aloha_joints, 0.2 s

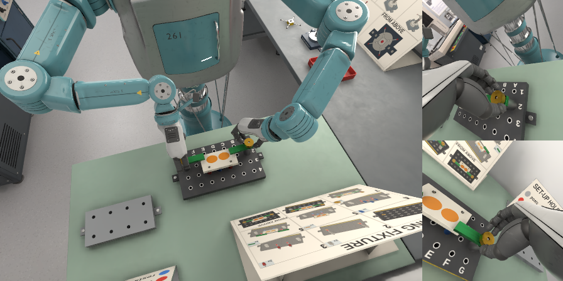R joints 87 34 -104 122 35 -85 103, 455 -109 93, 0 0 -100, 99 -10 0, 30, tips 14 23 125, 24 69 125, 6 68 125. L joints 88 27 -99 75 123 -77 -95, 454 101 92, 0 1 -100, 72 69 1, 30, tips 16 -24 125, 24 -69 125, 7 -69 125. Torso joints 306. Base. Camera 777 -79 719, -50 9 -86, 26 97 -4
[1.544, 0.463, -1.721, 1.316, 2.149, -1.337, -1.665, 0.31, 0.016, -0.024, 0.125, 0.024, -0.069, 0.125, 0.007, -0.069, 0.125, 1.525, 0.589, -1.813, 2.129, 0.619, -1.476, 1.791, 0.31, 0.014, 0.023, 0.125, 0.024, 0.069, 0.125, 0.006, 0.068, 0.125, 0.306, 0.000, 0.000, 0.000]

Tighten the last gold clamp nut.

[1.572, 0.629, -1.763, 1.557, 2.089, -0.997, -1.217, 0.38, 0.015, -0.020, 0.124, 0.024, -0.072, 0.125, 0.007, -0.072, 0.125, 1.602, 0.735, -1.884, 2.143, 0.649, -1.065, 1.343, 0.37, 0.015, 0.021, 0.124, 0.024, 0.071, 0.125, 0.006, 0.072, 0.125, 0.306, 0.000, 0.000, 0.000]
